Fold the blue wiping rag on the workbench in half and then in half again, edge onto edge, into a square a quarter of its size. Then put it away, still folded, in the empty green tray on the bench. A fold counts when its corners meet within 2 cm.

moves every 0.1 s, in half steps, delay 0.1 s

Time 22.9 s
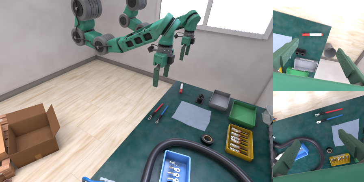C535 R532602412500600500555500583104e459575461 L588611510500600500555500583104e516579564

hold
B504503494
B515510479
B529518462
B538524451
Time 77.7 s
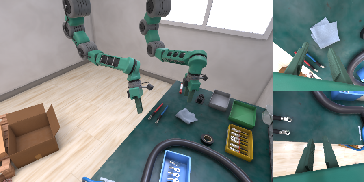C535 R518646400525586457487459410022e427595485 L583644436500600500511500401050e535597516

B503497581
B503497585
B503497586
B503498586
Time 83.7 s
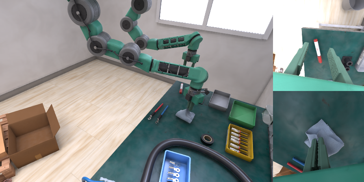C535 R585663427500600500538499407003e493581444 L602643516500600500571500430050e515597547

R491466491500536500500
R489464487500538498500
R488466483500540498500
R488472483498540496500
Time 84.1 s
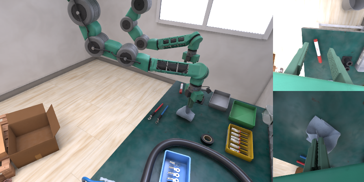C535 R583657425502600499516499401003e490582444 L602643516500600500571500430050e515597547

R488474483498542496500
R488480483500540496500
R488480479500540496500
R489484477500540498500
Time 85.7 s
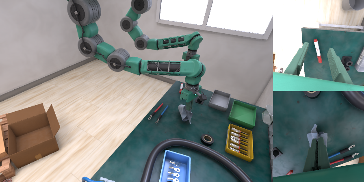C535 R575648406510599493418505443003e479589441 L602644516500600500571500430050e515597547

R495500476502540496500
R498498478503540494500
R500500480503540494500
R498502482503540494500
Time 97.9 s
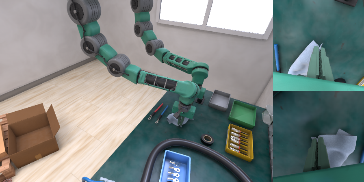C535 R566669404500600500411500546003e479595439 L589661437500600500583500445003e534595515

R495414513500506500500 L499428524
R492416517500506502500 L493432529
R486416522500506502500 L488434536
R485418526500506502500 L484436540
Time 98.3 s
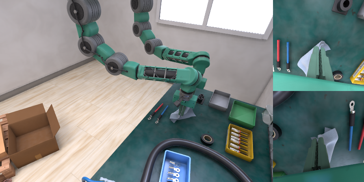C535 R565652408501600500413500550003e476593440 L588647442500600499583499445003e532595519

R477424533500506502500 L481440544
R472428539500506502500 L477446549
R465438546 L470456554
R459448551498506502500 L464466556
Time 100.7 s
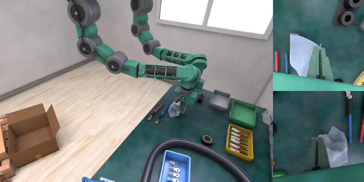C535 R572660412502600498417503555003e480592441 L595660446503600499583497445003e533598521

R569566454495500494500 L569566454495500494500
R566556457497500492500 L564556457495500494500
R556546462 L558546461
R547536469 L549538468
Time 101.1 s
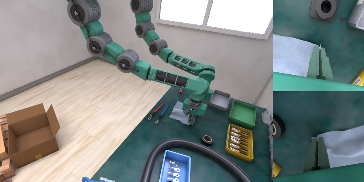C535 R584672403505600497417506555003e494586435 L607671438505600497583494445003e543593511

R530520481 L530522481
hold
hold
hold
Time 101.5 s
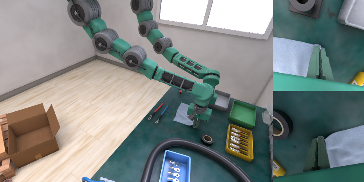C535 R588674401506600497417507555003e500581433 L611674436505600496583493445003e547590507

hold
hold
hold
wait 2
R489478507500500502500 L489478505500500502500
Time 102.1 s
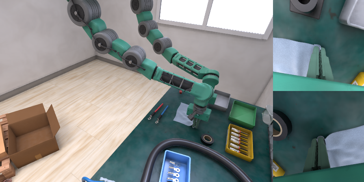C535 R588674401506600497417507555003e499581433 L611674436506600496583493445003e546590507

R478452517500500504500 L475452513502500504500
R459428531503500506500 L454428525505500506500
R444420540505500508500 L440422537507500507500
R431416548505500508500 L428416544505500508500
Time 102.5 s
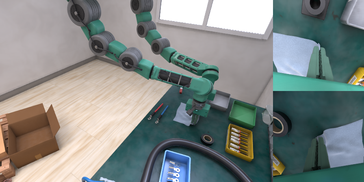C535 R583664405504600498417504555003e490587437 L605664439503600498583496445003e541593513

R423418553505500508500 L421418551
R418422555 L418420555502500504500
R418424555 L416424556
R417428553 L419428551
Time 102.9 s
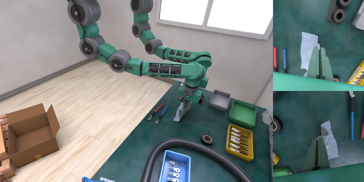C535 R568648415501600500417501555003e475591443 L590648449501600499583499445003e529597524

R423432551 L423434549
R433442546 L430444544
R444458538 L442458539
R463486528 L461488526
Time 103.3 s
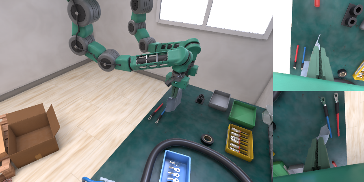C535 R553636424501600500417501555003e462592448 L576636459501600499583499445003e521597534

R481514514500500500500 L479514512
R504538498495500494500 L502538498497500494500
R523550485493500487500e492514503 L523550485493500489500e491518511
R541562473488500481500 L541562473488500481500
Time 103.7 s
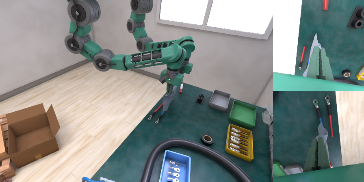C535 R550639426503600498417503555003e458594449 L573639460503600498583497445003e518600537

R556568464485500475500e500532500 L556568462485500477500e496512504
R571570454481500472500 L571570452481500472500
R579566449481500470500 L577566449479500470500
R584562444480500468500 L584562444478500468500
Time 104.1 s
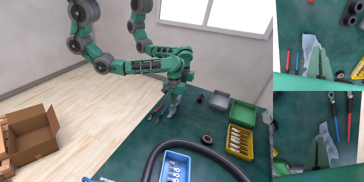C535 R562652419518598488419522554003e459600449 L584652453518598488581478446003e519603537

R586554442480500468500 L586554444478500468500
R582544445481500470500 L582544445479500470500
R575536452483500474500 L575536452481500474500
R554534464 L556534464490500485500
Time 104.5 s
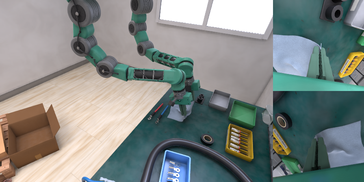C535 R578663408536590476425543550003e464603447 L600663442537590476575456450003e522606533

R534534476500500498500 L534534478500500500500
R515536490509500513500 L515536490510500515500
R504536500517500526500 L502536500517500526500
R496530502522500532500 L496530502520500532500
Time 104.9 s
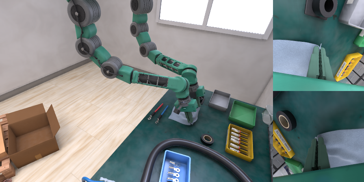C535 R584671405532592479423538551003e474600444 L606671438532592479577462449003e528603526

R492520503522500532500 L492522505520500532500
R490516505515500523500 L494512503515500523500
hold
hold
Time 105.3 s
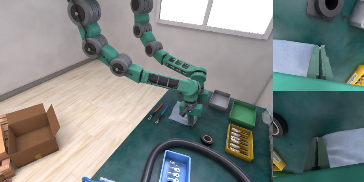C535 R583674405517598488419521554003e483595440 L606674438517598489582479446003e535599519

hold
L500500500
hold
hold
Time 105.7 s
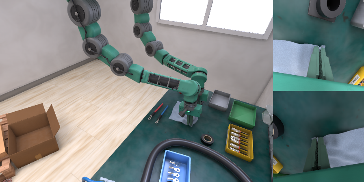C535 R583674405517598488419521554003e483595440 L605674439517598489582480446003e535599519

hold
R500508500507500511500 L500506500507500511500
R498512500515500523500 L498512500514500521500
R502510498515500523500 L502510500515500523500
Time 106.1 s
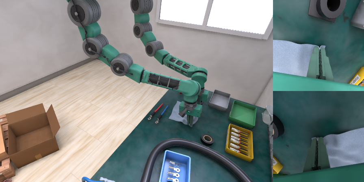C535 R582675405513599491418516555003e488591438 L605675439513599492583485446003e538596515

R498510500512500517509 L500510500510500517509
R496508500507500511500e536462484 L500508502507500511500
R502506498505500508519e531466487 L504506500505500508519
R506504495 L508504495
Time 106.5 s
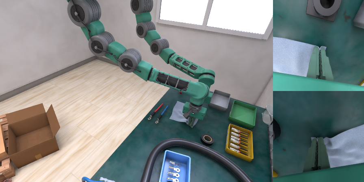C535 R583675405503600499417503555003e496583435 L605675439502600499583497445005e544591509

R507502493500500502528 L510502495500500500525
R507502491 L510504497
R505504491500500500525 L508506499500500500519
R503504494 L506506501
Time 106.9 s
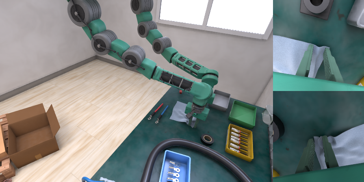C535 R586674403502600499417502555030e500580433 L608674437502600498584498445034e546589507

R501506494500500500516 L504508502502500500512
R500508496 L506508501
R500508496 L506508501
L502508504
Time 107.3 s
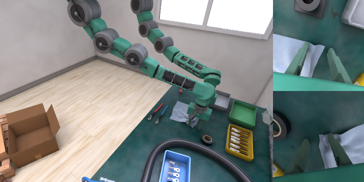C535 R587673402502600500417502555050e502577432 L610673436501600499584499445050e548587505

R498504498 L502504504
R496494498 L500494504
R494480501498500500512 L499480506500502498512
R483464508500500502500 L485462514500502500500
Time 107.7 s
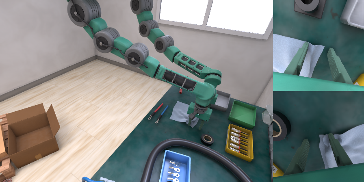C535 R587672402501600500417501555050e501578432 L610672436501600499584499445050e548587506

R468456518 L470456523500500502500
R445466530 L450464538502500502500
R430482542500500502500 L435480545502500502500
R440494539 L442494539
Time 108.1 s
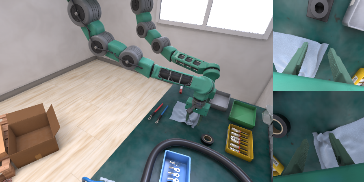C535 R580665405501600500417501555061e489586437 L603665441500600500583499445060e540593514

R463496526 L461498526
R485498510 L485498510
hold
L500500500
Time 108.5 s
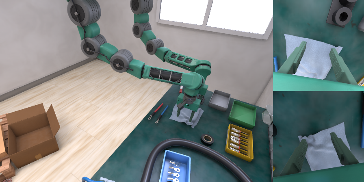C535 R573664410500600500417501555062e483589440 L596664446500600500583500445062e535596519

hold
hold
R519500488495500492468 L522502481495500492468
R542502475490500483460 L544504461488500483460
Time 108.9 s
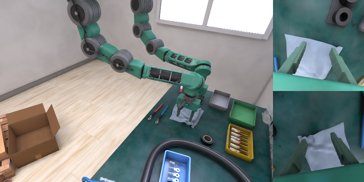C535 R573664410501600499417502555062e483589440 L597664445501600499583498445062e536596518

R562510461485500477460 L565510449485500477460
R568518458483500476460 L571516450483500476460
R560524463485500477460 L566524457485500477500
R549528472488500481460 L553528466486500479500
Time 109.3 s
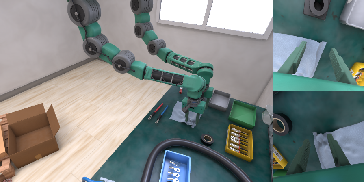C535 R586667402516598489418520554036e487590438 L610667436516598489582481446062e539595514

R526534483493500489464 L528532481
R508534495 L510536495495500494460
R496532502 L498538504500500498460
R494526505 L496528504500500498462
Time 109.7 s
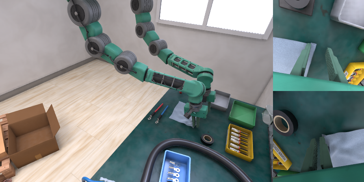C535 R589673400521597486419525554000e488590438 L614672433521597486581475447028e540596513

R500516500498500498500 L498524502
R504508496498500496500 L504520500498500496500
R515508488497500494500 L511514495495500492500
R526508479495500492500 L519510490493500491500
